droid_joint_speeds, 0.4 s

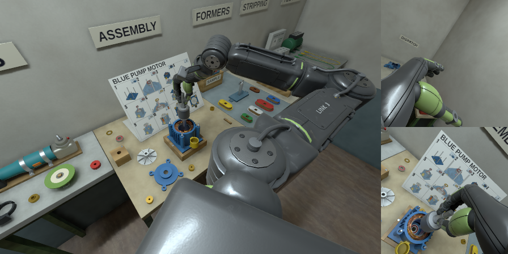R joints 92 122 -81 128 79 -64 28, 286 -507 1068, 3 0 -100, 95 -32 3, 4, tips 15 37 124, 24 56 126, 5 57 125, -10 43 56, -22 41 51. L joints 12 109 28 136 43 -73 150, 432 333 1412, 95 -26 -16, -30 -91 -29, 96, tips 15 12 123, 21 -106 124, 4 -106 125, -13 -107 122, -28 -104 102. Torso joints 456. Base. Head -65 45. Camera 55 -75 1427, 30 -64 -71, -91 -43 0

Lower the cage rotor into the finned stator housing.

[-0.05, 0.06, -0.32, 0.05, -0.24, 0.33, 0.08, 1.00, -0.001, -0.002, 0.000, 0.000, 0.000, 0.000, 0.000, 0.000, 0.000, 0.000, 0.000, 0.000, 0.000, 0.000, 0.000, 0.00, 0.00, 0.00, 0.00, 0.00, 0.00, 0.00, 0.00, 0.000, 0.000, 0.000, 0.000, 0.000, 0.000, 0.000, 0.000, 0.000, 0.000, 0.000, 0.000, 0.000, 0.000, 0.000, 0.000, 0.000, 0.000, 0.000, 0.00, 0.00]
